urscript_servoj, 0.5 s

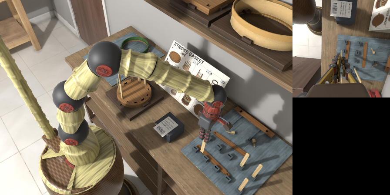R joints 44 10 23 91 -1 56 -136, 435 -401 233, 0 -2 -100, 100 3 0, 4. Torso joints 205. Base. Camera -149 -652 1223, 44 47 -77, 70 -71 -3
servoj([0.7757, 0.1705, 0.3948, 1.5826, -0.0176, 0.9765, -2.3656])
rq_move(247)
set_torso([0.205])
set_base([0.000, 0.000, 0.0000])

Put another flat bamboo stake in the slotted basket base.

servoj([0.5679, -0.0435, 0.4476, 1.8180, -0.0073, 0.9198, -2.2898])
rq_move(255)
